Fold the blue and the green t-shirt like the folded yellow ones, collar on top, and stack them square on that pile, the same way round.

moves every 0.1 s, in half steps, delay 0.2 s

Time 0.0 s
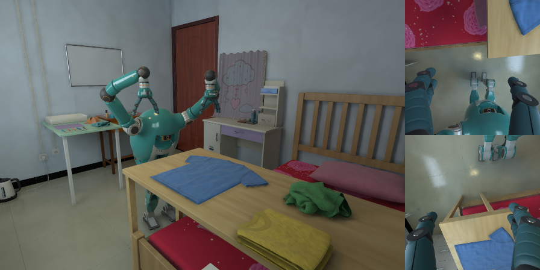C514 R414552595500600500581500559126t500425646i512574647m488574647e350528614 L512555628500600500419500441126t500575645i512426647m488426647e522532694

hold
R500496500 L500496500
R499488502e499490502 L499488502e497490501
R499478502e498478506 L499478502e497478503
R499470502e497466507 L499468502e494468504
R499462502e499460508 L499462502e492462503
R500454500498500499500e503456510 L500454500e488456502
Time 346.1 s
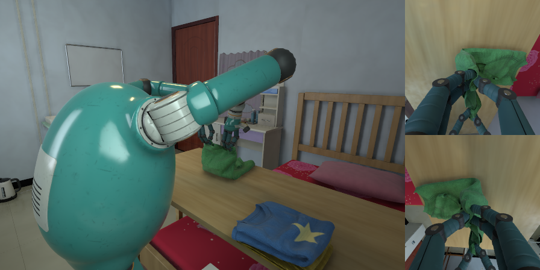C514 R532576496491597520430509429000t500488646i512504647m488502647e553494415 L510576517521597493568491573000t500508646i512497646m488495648e426514547

R539512537 L538512539503500497500
R536516539502500496500 L536514539
R535520536 L534518538
R536520534503500497500e493524527 L533520535503498497500
R534524533e493526527 L532524533
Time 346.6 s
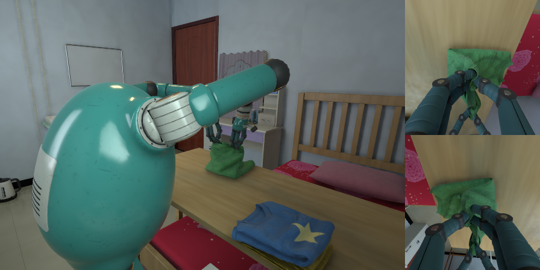C514 R543578507493597522430511429000t500488646i512504647m488502647e552501422 L520578528523597494568488572000t500508646i512497646m488495648e433518545

R528526531e491530527 L530526532e523514490
R527532528501500498500 L527530528501500498500e523514490
R526528526503500497500 L524528525503500497500
R520536519 L520536521
R517532518503500497500 L518532518503500497500
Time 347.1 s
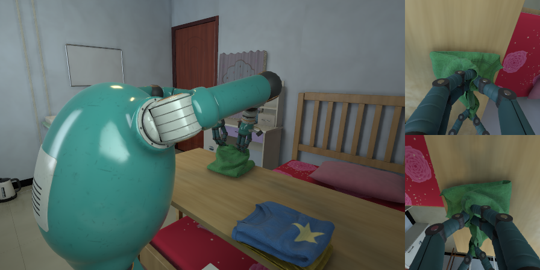C514 R552585516494597523430513430000t500488646i512504647m488502647e550509430 L529585537524597496567486573000t500508646i512497646m488495648e439522543

R515532515 L515532517
R513532512 L512532513
R509532510501502498500 L509532510501500498500
R508528507 L508528507
R505518504501500498500 L505516504
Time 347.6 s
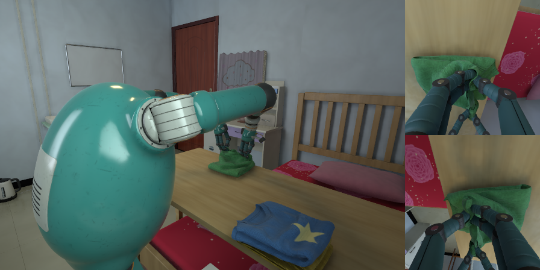C514 R556594520495597525430515430000t500488646i512504647m488502647e548518435 L533594542526597497567484572000t500508646i512497646m488495648e444528541

L501506503
R500500500
hold
hold
R500504500 L503504503
R502508501 L506506507
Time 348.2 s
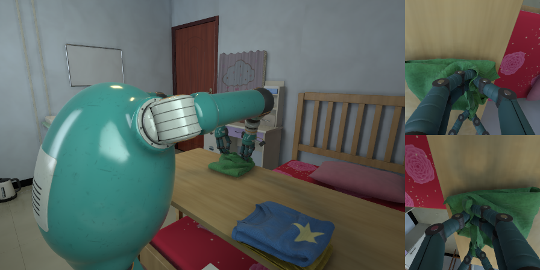C514 R557598521496597525430516430000t500488646i512504647m488502647e547521436 L534598543526596498567483572000t500508646i512497646m488495648e445530541

R502510501503500499500 L510510508
R502512501 L511512509
R500514500 L510514508
R497514501e496502505 L510516508501500498500
R500514500 L508516507
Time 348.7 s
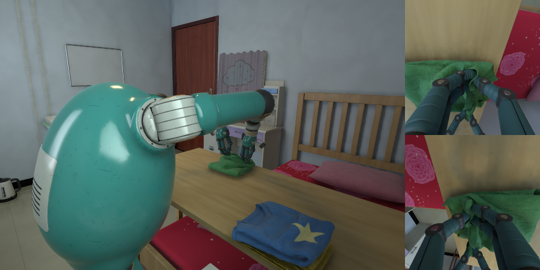C514 R558601522497596526430517430000t500488646i512504647m488502647e548522436 L537601545526596498567484572000t500508646i512497646m488495648e447532539

R502512501 L505516509
R501514498 L506516507
R501512498 L505514504
hold
hold
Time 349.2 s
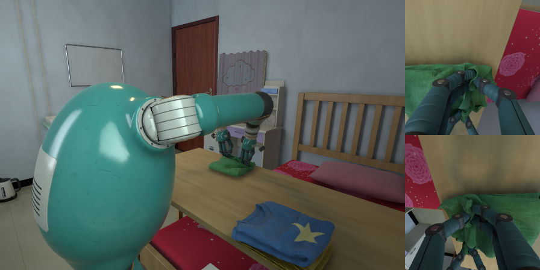C514 R557604522497596527430517430000t500488646i512504647m488502647e547524436 L538605547527596498567483572000t500508646i512497646m488495648e449535537

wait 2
Rt500508497i500496498m500495497 L502500501t500494497i500503499m500507497
R501500503t500500499i500505500m500505499 L503500503t500502498i500494500m500497498
R503500503t500492500i500514500m500516500 Lt500511500i500485501m500487499
Rt500489500i500517500m500519500 L502498501t500514500i500482500m500483499
R501498503t500488500i500516500m500517500 L502498501t500514501i500485501m500484500
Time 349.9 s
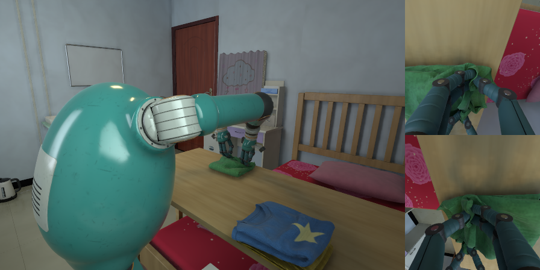C514 R558605522497596527430517430000t500488645i512505647m488503647e547524437 L539605548527596498567483572000t500509645i512496646m488495647e450536537

Rt500494500i500509500m500509500 L504498502t500507500m500491500
R502498501t500498500i500503500
R504498502 L502498501i500499500
L501498503
R501498503
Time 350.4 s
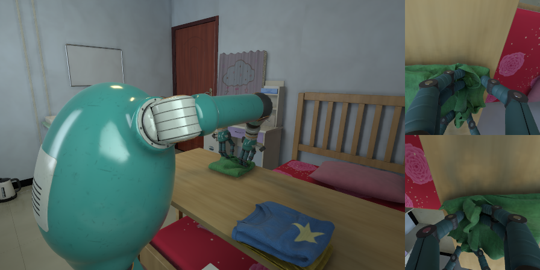C514 R558604522497596526430517430029t500476645i512522646m488522647e546525437 L539605548527596498567483572028t500523645i512478647m488478646e450536536

L502500501
hold
hold
hold
hold
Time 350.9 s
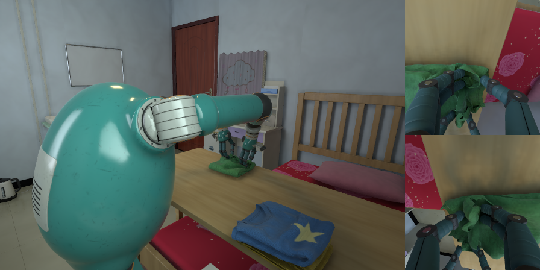C514 R559604523497596527430517430028t500476645i512522646m488522647e546525437 L540605548527596498567483572028t500523645i512478647m488478646e451536536

hold
R502500501
R509500510504500495500 L508500507505498498500
R514500519509500493500 L516500513509498493500
R519500523510500491500 L520500515510500491500
R522500526511502489500 L521500517511498489500
R525498530512502487500 L526498521511498489500
R529498534512502487500 L528498522511498489500e513498490
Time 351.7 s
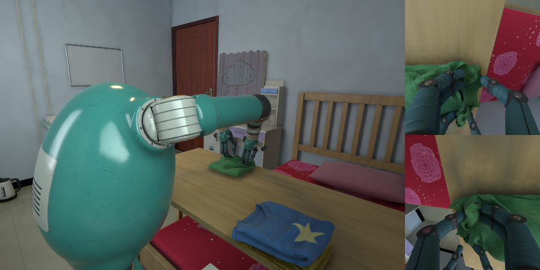C514 R562604527502595532431525432028t500476645i512522646m488522647e546526438 L543605551532595504565475571028t500523645i512478647m488478646e452536536

R531498536511502489500 L530496523511498489500e513496490
R529496534511502489500 L528494522511498489500e510500491
R522484520509500493500 L517486516508500490500e503496499
R514468508506500496500 L506470511505500493500
R510458497 L498458510
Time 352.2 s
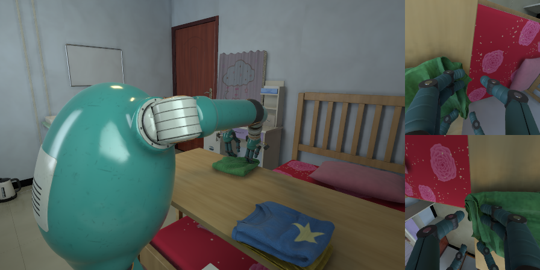C514 R570603536512590542433538436028t500476645i512522646m488522647e541530442 L551604558541590514561462570028t500523645i512478647m488478646e455536533

R507458492 L493456508499500502500
R505460487497500503500e511464489 L486460503497500503500
R498468480493500506500e512466487 L478468495496500505500
R489476469493498506500e518468477 L468474489493500506500
R482476460493498506500e523462466 L460474482493502508500
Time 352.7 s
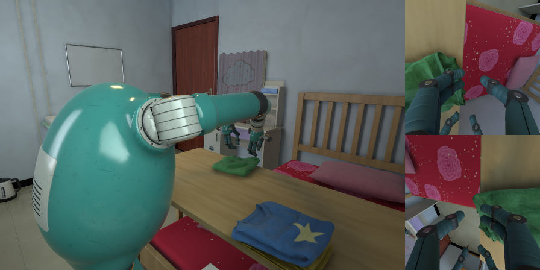C514 R572592534512590542433538436028t500476645i512522646m488522647e544523440 L549593559541590514561461569028t500523645i512478647m488478646e452531536

R476478453493500506500e525458460 L452476474493502508500
R469486449493500508500e526460459 L446484469493500508500
R467484448493498508500e524458458 L445482467493500506500
R464486446493498508500e519460458 L443482464493502506500
R463490444493500508500 L442488461493502508500
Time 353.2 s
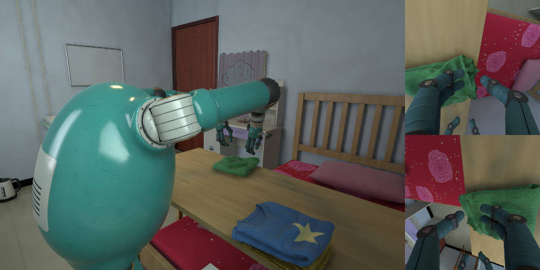C514 R566587522506593536432531434028t500476645i512522646m488522647e550513431 L536587553535593508563470571028t500523645i512478647m488478646e442525542

R465488447493500506500 L446490463493502508500
R467494450493498506500 L450494464493500506500e463484511
R467498454493498506500 L453498468493500506500e467484508
R472500458496500505500 L458498470
R474504459497500503500 L458504470497502503500
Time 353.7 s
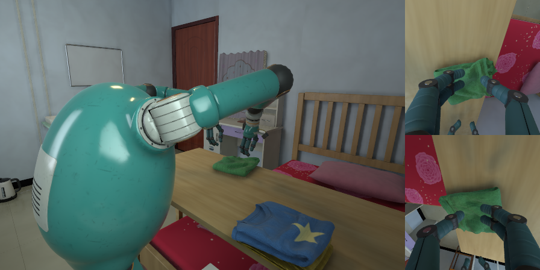C514 R556584507501595531431523431028t500476645i512522646m488522647e554504420 L521584542530595503565477572028t500523645i512478647m488478646e430520547

R472504463 L462506471
R471502465498500504500e503482477 L466504473498500504500
R475504466 L468506474
R477506467 L469508476497500501500
R476508469497498501500 L470510477497500501500
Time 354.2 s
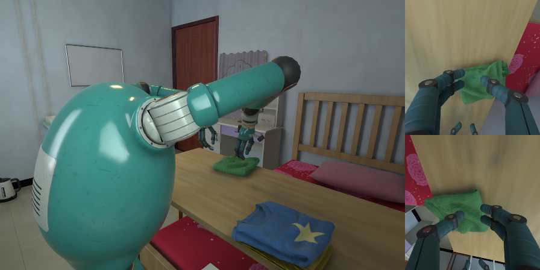C514 R548585496498596529430520431028t500476645i512522646m488522647e556499413 L511585534528596500566480572028t500523645i512478647m488478646e422518549

R477508471 L472508478
R479506472497500501500 L474508479
R482506475 L478508480499500502500
R488504487499500502500 L487506488
hold
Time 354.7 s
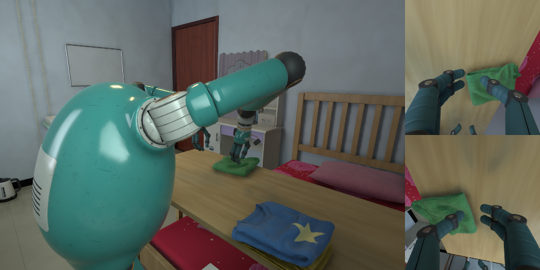C514 R542587488498596527431518430028t500476645i512522646m488522647e557496408 L503587528527596499566482573028t500523645i512478647m488478646e416518550

hold
L500500500
Rt500496500i500504500m500504500 L501500498t500504500i500496500m500496500
R503504508501498498500e496496509 L509504495501498498500
R504510517503494497500t500497500 L519510490502494496500i500496500e520500498
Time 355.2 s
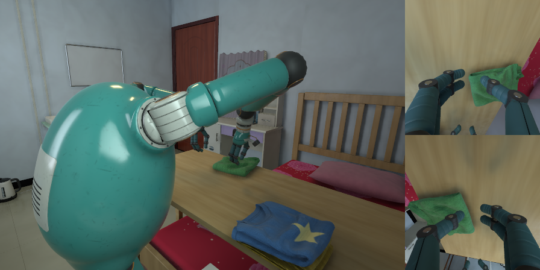C514 R541587487497596527431517430028t500476645i512522646m488522647e557496407 L502588527527596499567482573028t500523645i512478647m488478646e415519550

R506514522505492498500 L524514488503492497500
R507514525506492496500 L528512485504492495500
R506516526504492495500 L530516484504490495500
R507516531504490495500 L530518484506488496500
R507518531506490496500 L533518483506490496500
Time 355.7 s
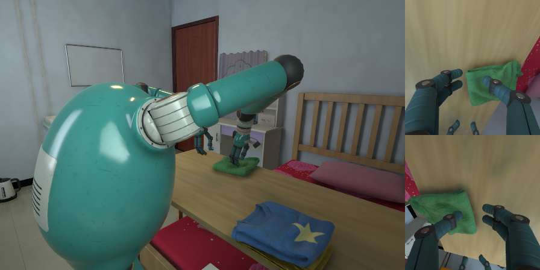C514 R543590492498595530435522427036t500473646i512526646m488526647e557498410 L508591524530595503561478576036t500527645i512474647m488474646e420519549

R508516529506490496500 L534516481504490495500
R506516526506492496500 L531516482504490495500
R506514526506492496500 L528516485506490496500
R505514524506492496500 L525514486504492495500
R506512517503494497500 L522510489503494497500
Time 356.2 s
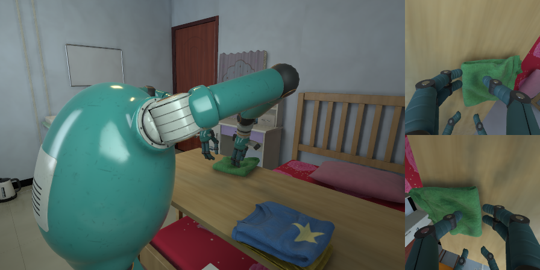C514 R545595500499594535443528423036t500473646i512526646m488526647e557503415 L516595520533594511552472581036t500527645i512474647m488474646e431523547

R503506510 L511506494503496499500
hold
hold
R500500500
L500502500
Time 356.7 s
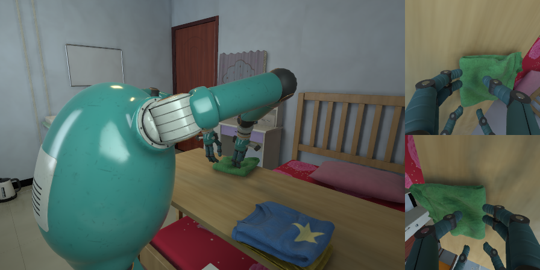C514 R545597504499593536446530421036t500473646i512526646m488526647e556506418 L520597518534593515549470582036t500527645i512474647m488474646e436525545

R500506500 L502508501
R499514502e497502507 L502514501
R501520503 L499518502
R503520503503500499500 L499520502
R502522501 L500522500
R502522501 L503524499
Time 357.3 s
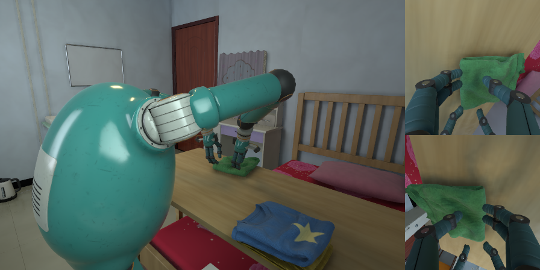C514 R545599504499593536446530421036t500473646i512526646m488526647e556507419 L520600518534593515549470582036t500527645i512474647m488474646e436527545

R501524503 L502524501
R501524503 L499522502
R501518503 L499520502
R502514501 L500516500
R502510501 L500510500
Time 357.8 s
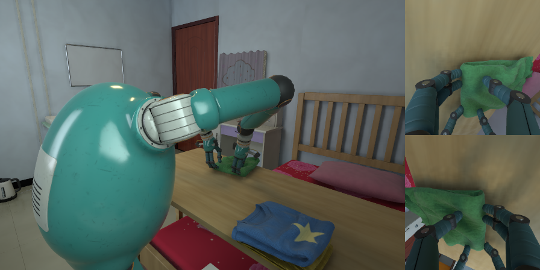C514 R546605505499593537446531422036t500473646i512526646m488526647e556511420 L520606518534593514549470582036t500527645i512474647m488474646e437531544

hold
hold
hold
L502500501500498500500
R499502502 L502502501
R499504502 L502504501
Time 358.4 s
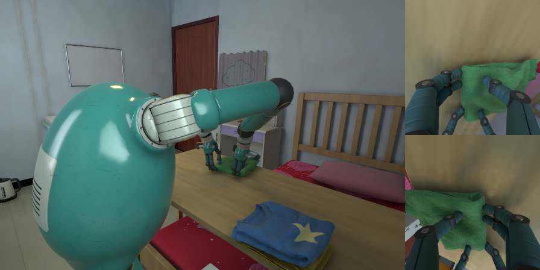C514 R546608505499593538446531422036t500473646i512526646m488526647e556513421 L520608518534593515549470582036t500527645i512474647m488474646e437532544

L502506501
R500502500 L502506501
R500504500 L502508501
R501504503i500500501
R501504503
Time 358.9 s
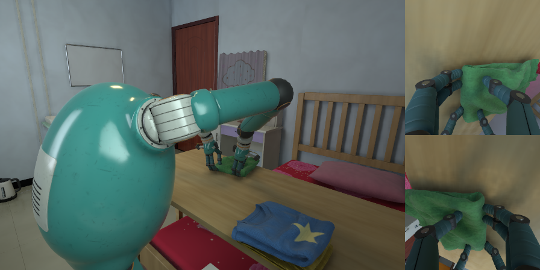C514 R546608505499593538446531422036t500473646i512526646m488526647e556513421 L521609519534593515548470582035t500527645i512475646m488474646e438533544

Ri500501501 Li500498501
hold
Ri500502501 Li500497502
Li500496502
Ri500503501
R501504503t500505500i500496501m500495500 Lt500495500i500503501m500505500
R503504503i500496500 L503506503
R504506506t500505500i500496500m500495500 L504506506
Rt500505500i500495500m500495500 Lt500495500i500503501m500505500
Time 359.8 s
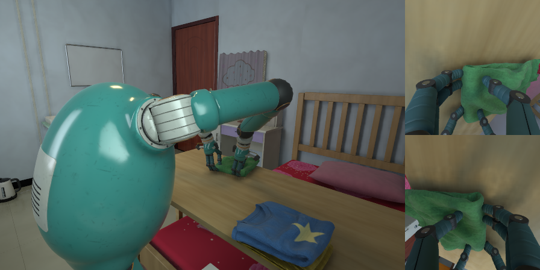C514 R546608505499593537446531422032t500475646i512523646m488524647e556514422 L521609518533593515548470582032t500525645i512477646m488476646e438533544

R503502503t500505500m500495500 L502506505t500495500i500503501m500505500
R505504504t500505500i500497501m500495500 Li500503501
Rt500505500i500496501m500494500 L502506505t500495500i500504501m500505500
R503504503t500505500i500496501m500494500 L502506505t500495500i500504500m500505500
R502504505t500506500i500496501m500494500 L502506505t500495500i500504500
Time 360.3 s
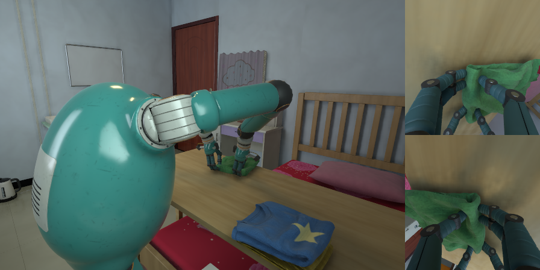C514 R547609506499593537446531422018t500482646i512517646m488517647e556515422 L521610519534593515548470582019t500519645i512483646m488482646e438533544

R502506505t500506500i500495500m500494500 L502506505t500495500i500504500m500505500
R503506503t500506499i500495500m500493499 L500506504t500494500i500504501m500505500
R503506503t500507499i500494500m500493499 L500508504t500494500m500505500
Rt500502499m500492499 Lt500493499i500504500m500506499
Ri500494500m500492499 L500508504t500498499i500505500m500506499
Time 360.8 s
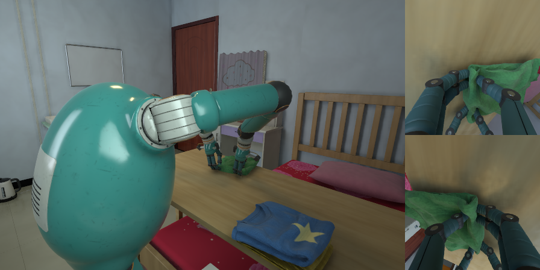C514 R547609507499593538446531422009t500486647i512512647m488512648e556515423 L522610520534593515548470582009t500514646i512488646m488487647e438533544

Ri500499499m500491498 Li500505500m500507499
Rm500491498 Li500501500
Rt500505498i500497499m500495498 Li500499500m500507499
R502506501t500514494i500491497m500490495 Lm500507499
Rt500522490i500484494m500484492 Lm500507499
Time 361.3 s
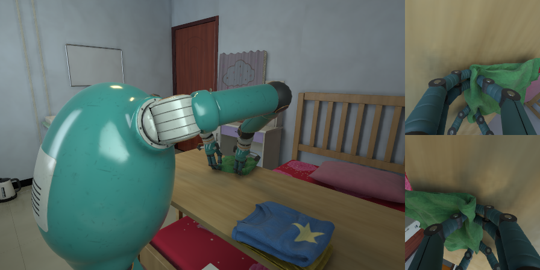C514 R547609507499593538446531422008t500483647i512510647m488508648e556516423 L522610520534593515548470582007t500515647i512491647m488491648e438534544

Rt500527486i500480491m500479489
Lt500488495i500506498m500509496
Lt500479490i500513495m500516492
R500504500 Lt500473486i500518492m500520489
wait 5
R500502500 L499504502
R501492503 L500494504
R503482503 L501482507
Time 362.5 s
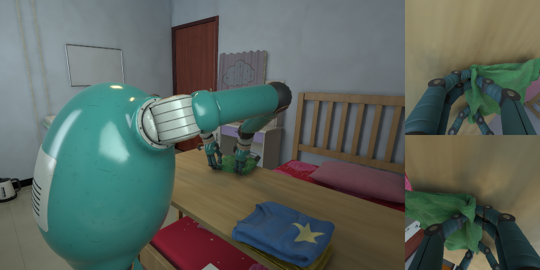C514 R547609507499593538446532422005t500485646i512507646m488507647e556516423 L522611520534593515548469582004t500514646i512491646m488494647e438534544

R504474506498500499500t500523489i500484493m500482491 L502472505
R504468506t500517493i500489495m500487494 L503468503t500480491i500512495m500515493
R503466503t500513495i500492497m500490496 L503468503t500486494i500507497m500510495
R503466503 L502466505t500487495m500509496
R501464503 L501462503500502500500
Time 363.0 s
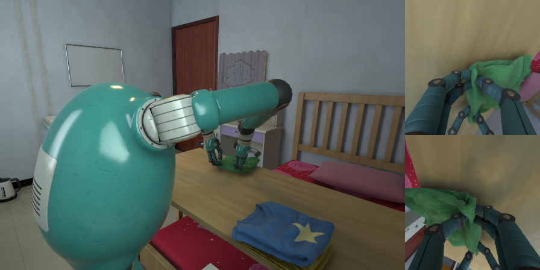C514 R548604508499593537446531421005t500485646i512508647m488507647e556513422 L523605521534593515548470582004t500514646i512491646m488495647e438531544

R501462503i500491496e497476497 L501460503
R500460500 L500460500
R501456498500502500500 L500458500503502499500
R499454497501504498500 L499456497
R497454497 L499454497501502498500
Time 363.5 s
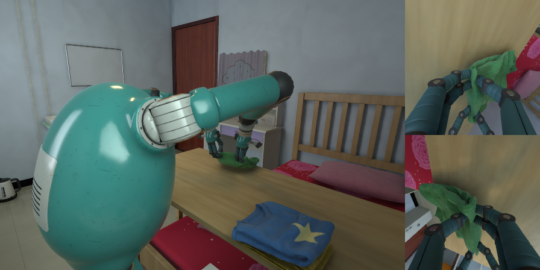C514 R548594509499593537446531421005t500485646i512508647m488507648e555508420 L523595522534593515549469582004t500514646i512491646m488494647e436525545

R497452497501502498500 L499452497500502500500
R495452496502502501500e495468487 L499452497500502500500
R496452494502504501500 L499452497503504499500
R496452494 L497452497
R494454493501502498500 L498452495
